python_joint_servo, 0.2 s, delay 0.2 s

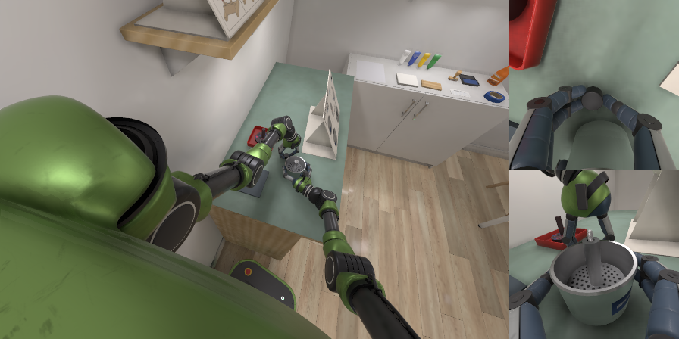R joints -22 25 40 95 -60 -17, 645 161 48, 73 66 -20, 67 -74 0, 96, tips 0 -57 145, 12 56 146, -12 57 146. L joints 6 40 42 35 -65 110, 713 239 18, -4 5 -100, 60 -80 -6, 23, tips 0 19 145, 12 -20 146, -12 -21 146. Torso joints 718. Base. Camera 91 39 850, 45 30 -84, 55 -83 0
right.servo_j([-0.387, 0.432, 0.691, 1.658, -1.040, -0.300])
right.gripper.move(0.096)
right.move_thumb(0.000, -0.057, 0.145)
right.move_index(0.012, 0.056, 0.146)
right.move_middle(-0.012, 0.057, 0.146)
left.servo_j([0.106, 0.692, 0.726, 0.602, -1.135, 1.923])
left.gripper.move(0.023)
left.move_thumb(0.000, 0.019, 0.145)
left.move_index(0.012, -0.020, 0.146)
left.move_middle(-0.012, -0.021, 0.146)
torso.move(0.718)
base.move(0.000, 0.000, 0.000)

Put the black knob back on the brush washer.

right.servo_j([-0.387, 0.435, 0.675, 1.658, -1.034, -0.305])
right.gripper.move(0.082)
right.move_thumb(0.000, -0.029, 0.145)
right.move_index(0.012, 0.037, 0.146)
right.move_middle(-0.012, 0.037, 0.146)
left.servo_j([0.106, 0.677, 0.790, 0.588, -1.172, 1.963])
left.gripper.move(0.007)
left.move_thumb(0.000, 0.002, 0.138)
left.move_index(0.012, -0.005, 0.141)
left.move_middle(-0.012, -0.006, 0.141)
